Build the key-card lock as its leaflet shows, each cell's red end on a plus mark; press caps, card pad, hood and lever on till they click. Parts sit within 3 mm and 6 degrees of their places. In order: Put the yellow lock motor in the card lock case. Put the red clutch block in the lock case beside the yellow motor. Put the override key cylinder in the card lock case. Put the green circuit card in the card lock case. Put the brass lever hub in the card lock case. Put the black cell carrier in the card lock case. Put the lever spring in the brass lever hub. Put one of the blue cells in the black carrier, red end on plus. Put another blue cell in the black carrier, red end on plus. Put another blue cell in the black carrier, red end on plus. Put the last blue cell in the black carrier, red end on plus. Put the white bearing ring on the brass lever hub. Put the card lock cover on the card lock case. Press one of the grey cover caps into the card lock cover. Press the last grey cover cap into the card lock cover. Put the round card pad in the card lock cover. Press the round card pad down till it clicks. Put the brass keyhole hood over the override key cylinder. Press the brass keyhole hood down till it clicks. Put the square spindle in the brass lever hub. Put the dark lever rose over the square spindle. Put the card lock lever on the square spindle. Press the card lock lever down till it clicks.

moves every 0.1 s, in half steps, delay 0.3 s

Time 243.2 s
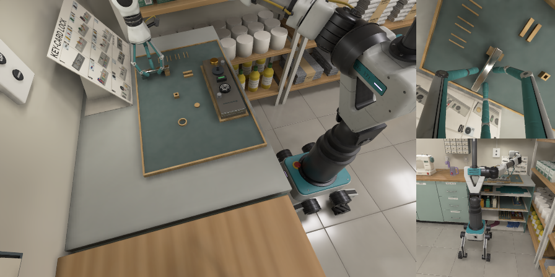C557 R435644427500600500525500403040t500474700i523513700m477513699e519578458

Rt500505500i495497500m504498500
Rt500505500i495497500m504498500
Rt500501500m504498500
Ri501500499m504497500
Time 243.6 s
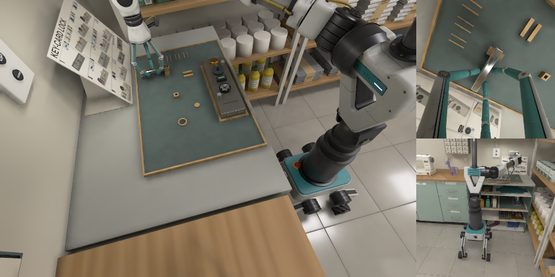C557 R435644427500600500525500403031t500478700i519511700m480511699e519578458

Rt500500499m504497500
Rm504497500
Rm504497500
Rt500502500i499499500m502498499
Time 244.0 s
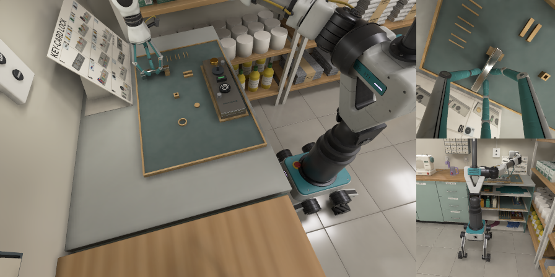C557 R435644427500600500525500403026t500479700i516510699m485510700e519578458

Rt500506498i494496498m505495497
R504496499
R504488499i496497499
R504480499t500505499i499498500
R504470499
R503466497i499497500m502495499
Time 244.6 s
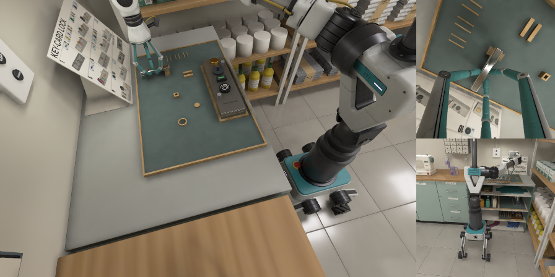C557 R435644427500600500525500403023t500479699i515509698m488509699e519578458

R503472497
hold
hold
hold
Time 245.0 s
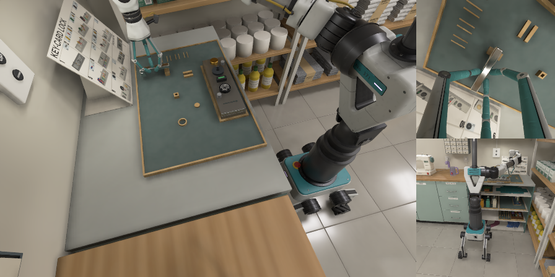C557 R435640427500600500525500403022t500479699i514509699m488508699e519577457

R504478499
R510458499
R525434497i500496499m501495499
R545424494
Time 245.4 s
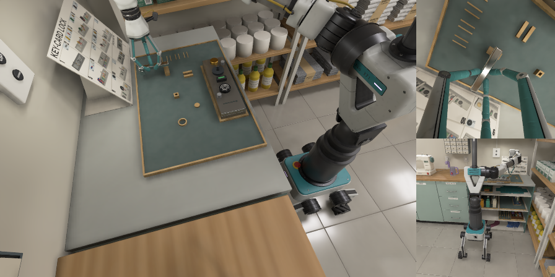C557 R435639427500600500525500403022t500479699i514509699m488508699e519576457

R569426492501498499500
R589438489
R606456489
R614470489501500499500e553494563
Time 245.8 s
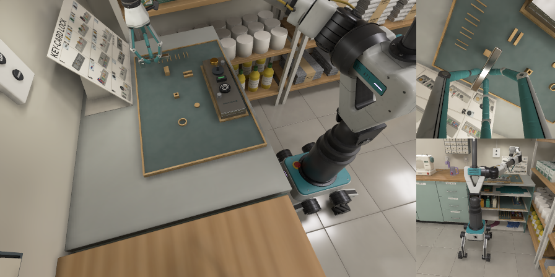C557 R439628427500600500525500403022t500479699i514508699m488508699e522572458

R620484489503500497500i497498499m505496499
R623492486
R624496485501500496500
R626496486501500496500
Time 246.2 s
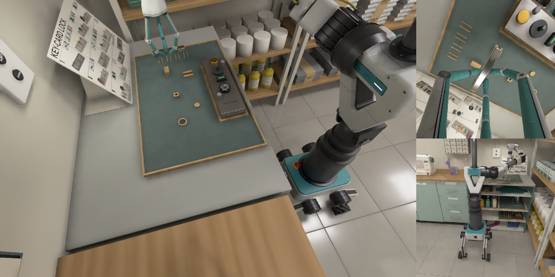C557 R458621426500600501526501403022t500479699i514508699m488508699e530570469

R626496486
R623498486501500496500i499497499m502495498
R621500485500500494500e541522538
R620504486e540520534
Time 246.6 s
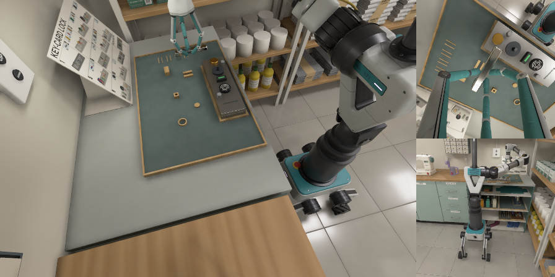C557 R480620424501600503526502404021t500479699i513508698m490508699e540572480

R614510486501500496500
R605516488501500496500
R579524491501500496500
R549526493
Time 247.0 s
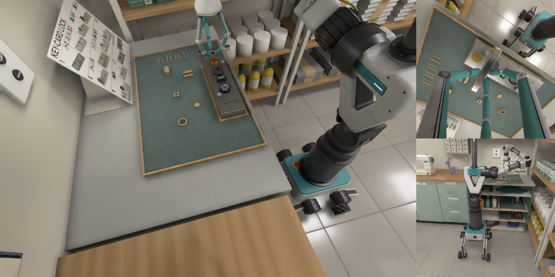C557 R501621421502600503526502404021t500479699i513508698m489508699e548576487

R524518496
hold
R504500499
hold
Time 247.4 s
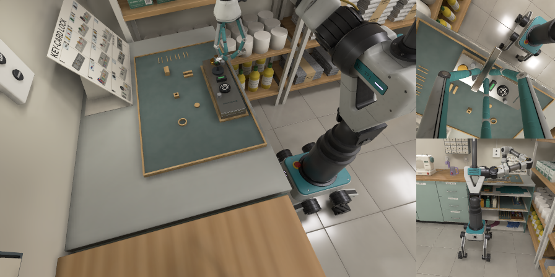C557 R514626420503600504526503404021t500479699i513508698m489508699e552580491

Ri500497500m501494499
hold
R503498497500502500500
R503500497
R503500497501502499500
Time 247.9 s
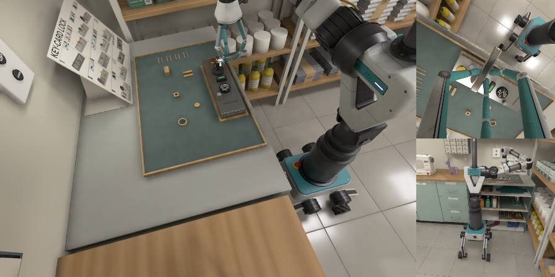C557 R514626420504600504526503404021t500479699i513508698m489508699e553581491

R501502499
R501502499
R501504499
hold
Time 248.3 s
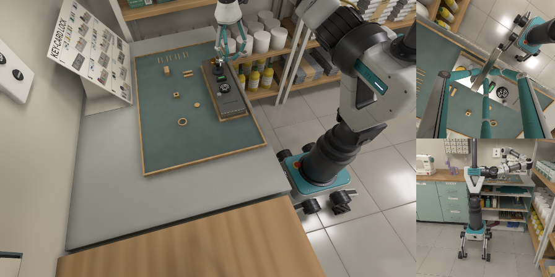C557 R515627420504600504525503403021t500479699i513508699m489508699e552581491

R503500497
hold
hold
R503490497
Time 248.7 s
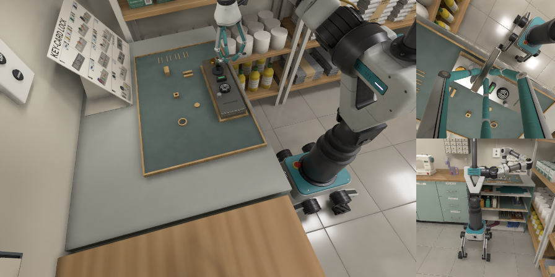C557 R514628420505600504525503403021t500479699i514508699m489508699e552581491

R503486497
R501486499
hold
hold
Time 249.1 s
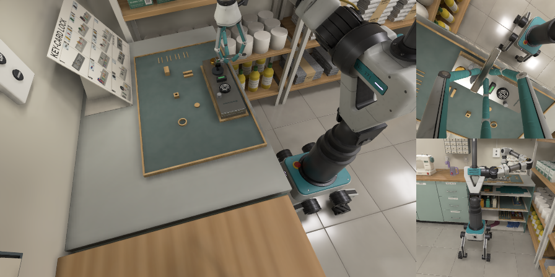C557 R514628420505600504525503403021t500479699i514508699m489507699e552581491

hold
R501496499500500494500
R500498497500498489500
hold
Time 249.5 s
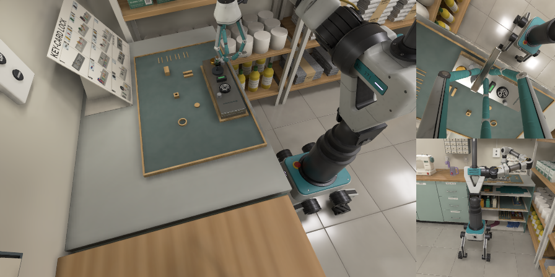C557 R514627420505600504525503403021t500479699i514508699m489507699e552580491

R500502497
R503502497
R504504499
hold
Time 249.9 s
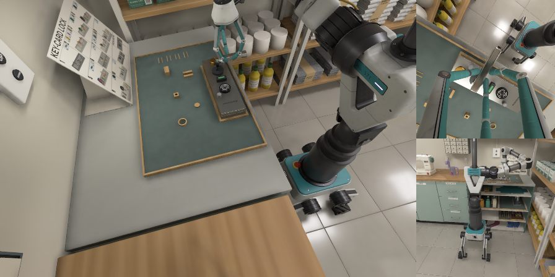C557 R514627420510599504526501403021t500479699i514508699m489507699e551580490

Rm500495499
hold
hold
R503506497500496497500
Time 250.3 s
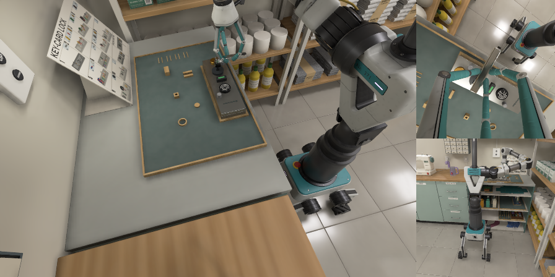C557 R514628420510599504526501403021t500479699i514508699m489507699e551580490

R503512497501494496500
R503518497501494496500
R503516497501496499500t500505499m500497500
Rt500502500i500499500m500499500
Rt500499500i501500500m499500500
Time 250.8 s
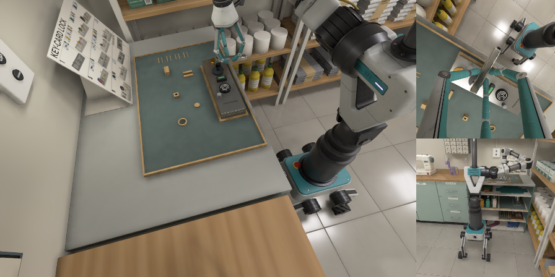C557 R514628420511599504527501404021t500479699i514508699m489507699e550581490

Rt500499500i501501500m499501500
R501498499t500498500i502501500m498501500
Rt500498500i503501500m497501500
Rt500496499i506503500m492504500
